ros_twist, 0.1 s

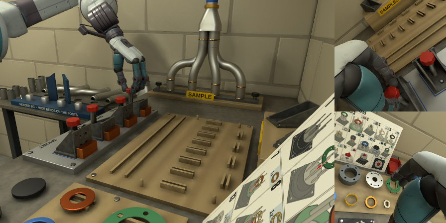R 691 -276 322, 0 0 -100, 95 -32 0, 119, tips 21 -14 152, 30 130 154, 6 130 155. L 621 360 97, 0 1 -100, -100 1 0, 19, tips 22 -37 152, 34 -77 154, 9 -77 154. Base. Camera 1091 -311 295, -41 85 -33, 90 44 2

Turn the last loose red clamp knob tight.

right_twist: {linear: {x: 0.000, y: 0.000, z: 0.000}, angular: {x: 0.00, y: 0.00, z: 0.00}}
right_gripper: {position: 0.119}
right_thumb: {thumb_x: 0.000, thumb_y: 0.000, thumb_z: 0.000}
right_index: {index_x: 0.000, index_y: 0.000, index_z: 0.000}
right_middle: {middle_x: 0.000, middle_y: 0.000, middle_z: 0.000}
left_twist: {linear: {x: 0.000, y: 0.000, z: 0.000}, angular: {x: -0.02, y: 0.03, z: -1.07}}
left_gripper: {position: 0.005}
left_thumb: {thumb_x: 0.000, thumb_y: 0.000, thumb_z: 0.000}
left_index: {index_x: 0.000, index_y: 0.000, index_z: 0.000}
left_middle: {middle_x: 0.000, middle_y: 0.000, middle_z: 0.000}
cmd_vel: {linear: {x: 0.000, y: 0.000}, angular: {z: 0.00}}
